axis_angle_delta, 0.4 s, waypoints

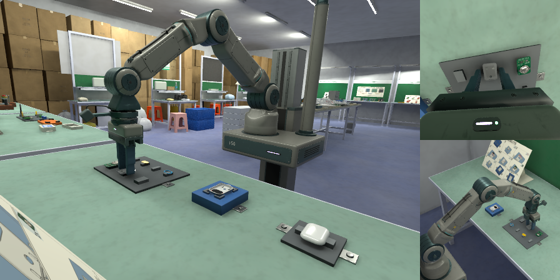R 678 -30 26, 0 -1 -100, -6 -100 1, 41. Camera 954 540 240, -71 -67 -22, -69 72 3

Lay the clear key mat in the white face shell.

position: 0.0 0.0 0.0; rotation: 0.02 -0.98 0.20 0.1; gripper: 2.9
